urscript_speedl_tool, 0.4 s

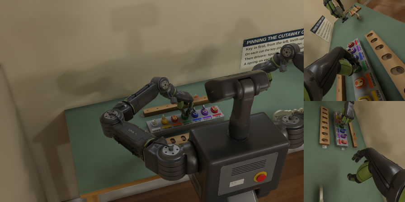R 452 1041 1380, 1 100 0, -95 1 32, 50, tips 15 14 124, 24 79 125, 6 79 125, -10 40 66, -21 39 60. L 115 1134 1314, 7 100 -1, -93 6 -36, 0, tips 15 -41 123, 24 -52 126, 6 -53 124, -10 -43 56, -22 -41 51. Base. Camera 1998, -2 63 78, 100 4 0

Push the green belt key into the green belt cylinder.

speedl(in_tool([-0.002, 0.002, 0.002, 0.00, 0.00, 0.00]), a=5) # right
rq_move(122) # right
set_thumb([0.000, 0.000, 0.000]) # right
set_index([0.000, 0.000, 0.000]) # right
set_middle([0.000, 0.000, 0.000]) # right
set_ring([0.000, 0.000, 0.000]) # right
set_little([0.000, 0.000, 0.000]) # right
speedl(in_tool([-0.002, -0.004, -0.014, 0.00, 0.00, 0.00]), a=5) # left
rq_move(253) # left
set_thumb([-0.023, 0.127, 0.086]) # left
set_index([0.022, -0.076, 0.040]) # left
set_middle([0.007, -0.069, 0.041]) # left
set_ring([0.000, 0.000, 0.000]) # left
set_little([0.000, 0.000, 0.000]) # left
set_base([0.000, 0.000, 0.000])
